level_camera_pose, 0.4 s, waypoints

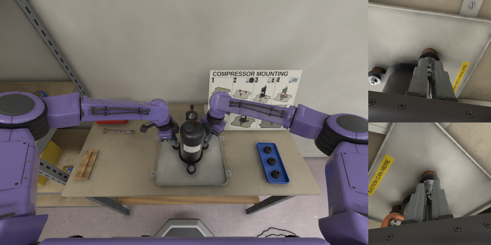R 106 603 373, -13 98 -16, 77 0 -64, 13. L -49 604 364, 21 98 -1, 6 0 100, 14. Base. Head 0 52. Camera 663, 0 79 62, 100 0 0
R526651343487598484577500436013 L488651341521598499506500600014 B500500500 E500500

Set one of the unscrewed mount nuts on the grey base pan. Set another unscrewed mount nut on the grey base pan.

R535656330493600495552500415009 L480656330507600497547500588009 E501499
